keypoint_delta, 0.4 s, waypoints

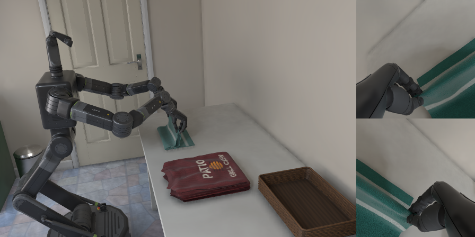R -44 765 1705, -10 99 -2, 98 11 19, 0, tips 16 35 126, 22 49 125, 5 51 126, -12 47 122, -28 49 109. L -98 766 1950, -10 99 -2, -97 -11 -20, 1, tips 14 -35 125, 21 -50 126, 5 -50 126, -12 -47 121, -28 -49 109. Base. Camera 1667, -2 38 93, 100 7 0

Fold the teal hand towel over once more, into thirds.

R527522506492498498483499496t503538483i497481491m500490495r500500500 L526522505492498498483498496t504465484i499519491m500510494l500500500
